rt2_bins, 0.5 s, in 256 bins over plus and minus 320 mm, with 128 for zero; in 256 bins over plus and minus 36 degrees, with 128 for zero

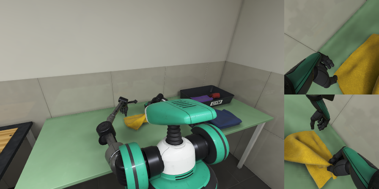R 674 -113 71, 0 1 -100, 92 40 1, 0, tips 15 38 125, 21 52 126, 2 51 126, -13 47 122, -27 49 109. L 748 80 55, -3 1 -100, -98 19 3, 30, tips 15 -25 124, 21 -69 125, 4 -70 125, -13 -70 122, -28 -72 109. Base. Camera -271 288 774, 84 -30 -45, -34 -94 1

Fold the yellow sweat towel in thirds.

0 108 127 128 127 131 110 255 128 128 128 128 128 128 128 128 128 128 128 128 128 128 128 128 128 128 128 128 128 175 128 128 128 128 128 128 128 128 128 128 128 128 128 128 128 128 128 128
